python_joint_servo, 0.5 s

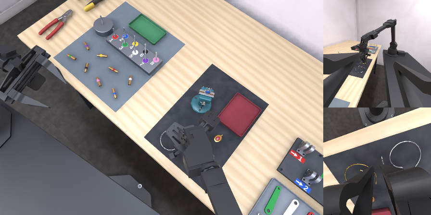R joints 46 27 90 -1 65 56, 379 -148 43, 1 -3 -100, 17 99 -2, 13. L joints 22 -20 139 97 67 52, 270 187 278, 4 -100 -9, -99 -3 -15, 66. Camera 209 -135 771, 33 17 -93, 55 -84 4
right.servo_j([0.799, 0.463, 1.567, -0.024, 1.126, 0.979])
right.gripper.move(0.013)
left.servo_j([0.378, -0.348, 2.419, 1.697, 1.161, 0.915])
left.gripper.move(0.066)

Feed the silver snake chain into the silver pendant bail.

right.servo_j([0.799, 0.478, 1.567, -0.025, 1.105, 0.979])
